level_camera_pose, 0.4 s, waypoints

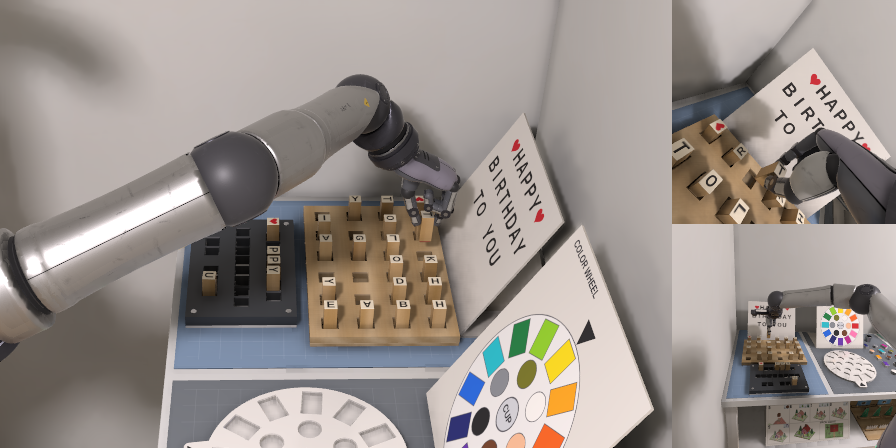R 153 848 1162, 1 100 0, 100 -1 5, 5, tips 12 26 105, 13 50 106, 5 37 57, -8 34 51. Base. Camera 927, 2 60 80, 100 -4 0
R538712541501600500600499505005t500500500i500500500m500500500r500500500 B500500500

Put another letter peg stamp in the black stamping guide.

R521708539500600500600500506000t501508498i501492498r500501499
